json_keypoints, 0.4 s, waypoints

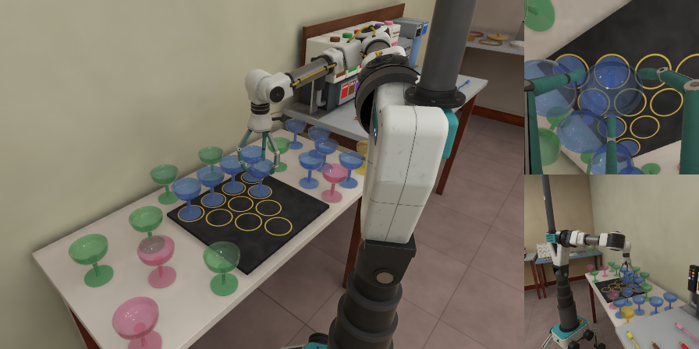R 369 -440 122, 0 0 -100, 0 100 0, 90, tips 0 -52 199, 45 26 200, -44 25 200. Base. Camera 137 582 771, 18 -82 -55, -98 -22 0
{"arm": {"points": [369.2, -440.7, 242.0, 369.7, -495.4, 121.9, 369.3, -385.5, 122.1], "thumb": [0.0, -51.6, 199.4], "index": [44.9, 25.8, 199.6], "middle": [-44.2, 24.9, 199.6]}, "base": [0.0, 0.0, 0.000]}

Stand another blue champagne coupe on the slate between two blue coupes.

{"arm": {"points": [361.9, -453.4, 271.2, 362.3, -512.9, 151.1, 361.9, -393.6, 151.3], "thumb": [0.0, -56.6, 199.4], "index": [48.9, 27.8, 199.6], "middle": [-48.2, 27.9, 199.6]}, "base": [-0.1, 0.0, 0.000]}
